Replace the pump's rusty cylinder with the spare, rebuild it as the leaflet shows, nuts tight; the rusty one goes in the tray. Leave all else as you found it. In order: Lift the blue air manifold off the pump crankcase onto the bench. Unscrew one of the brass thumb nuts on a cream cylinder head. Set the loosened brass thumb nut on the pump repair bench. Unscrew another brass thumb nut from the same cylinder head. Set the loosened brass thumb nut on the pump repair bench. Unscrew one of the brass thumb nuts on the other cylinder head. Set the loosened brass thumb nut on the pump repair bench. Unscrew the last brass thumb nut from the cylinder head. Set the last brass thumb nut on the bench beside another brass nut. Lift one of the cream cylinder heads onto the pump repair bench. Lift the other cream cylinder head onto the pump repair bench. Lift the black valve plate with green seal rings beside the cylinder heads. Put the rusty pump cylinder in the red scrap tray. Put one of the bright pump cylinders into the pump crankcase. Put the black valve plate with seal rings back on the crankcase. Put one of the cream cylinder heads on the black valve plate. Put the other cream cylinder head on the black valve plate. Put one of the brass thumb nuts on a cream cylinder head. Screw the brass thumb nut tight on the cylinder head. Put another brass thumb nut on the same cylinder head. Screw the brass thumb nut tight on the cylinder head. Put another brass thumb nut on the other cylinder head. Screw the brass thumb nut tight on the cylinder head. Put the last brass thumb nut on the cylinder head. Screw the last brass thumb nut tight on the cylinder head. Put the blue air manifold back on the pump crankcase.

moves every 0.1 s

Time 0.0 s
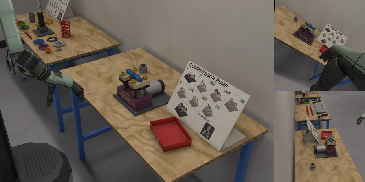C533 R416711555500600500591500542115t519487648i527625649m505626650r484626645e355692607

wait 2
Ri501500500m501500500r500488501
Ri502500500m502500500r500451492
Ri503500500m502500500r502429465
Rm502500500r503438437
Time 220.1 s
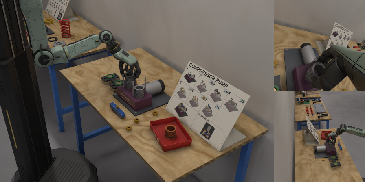C533 R486741662500600500597500474048t519523649i531590650m508590650r486552567e376696634

R499500500
hold
hold
R500501500
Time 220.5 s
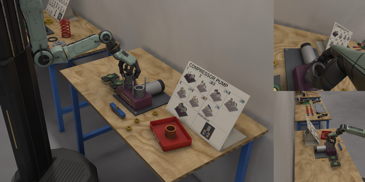C533 R485741662500600500597500475048t519523649i531590650m508590650r486552567e376696634

R499504500
R499507500
R499509500
R499512500
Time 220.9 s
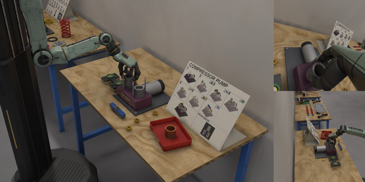C533 R485745662500600500597500475048t520523649i531590650m508590650r486552567e375696634

R500515500
R500513500
R500510500
R500506500
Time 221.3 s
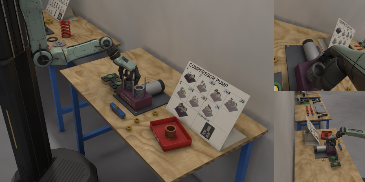C533 R485750662500600500597500475048t519523649i531590650m508590650r486552567e375696634

hold
R500501500t503525494i498486497
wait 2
R500500500t502513498i499493499m500494499
R500499500t500500501i501500500m500499500
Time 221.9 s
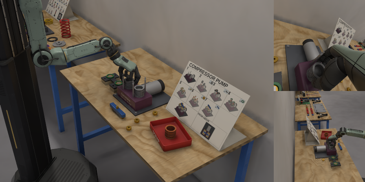C533 R485750662500600500597500475048t520523649i531590650m508590650r486552567e375696634

Rt500499500i500501500m500501500
hold
Rt500500499i500501500m500501500
Ri500501500m500501500
Rt500496500i500505500m500505500r500500501
Rt500491500i500508500m500509500r500498505
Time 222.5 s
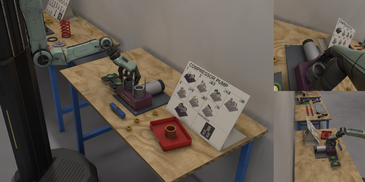C533 R485750662500600500597500475056t520519649i531594650m508594650r486552567e375696634

Rt500490500i499508500m500509500r500499506
Rt500494500m500505500r500499506
Rr500499506
R500498500r500499506
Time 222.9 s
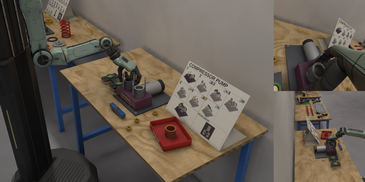C533 R485750662500600500597500475071t519511649i530600650m508601650r486550575e375696634

R500491500r500498505
R500482500
R500471500
R500462500
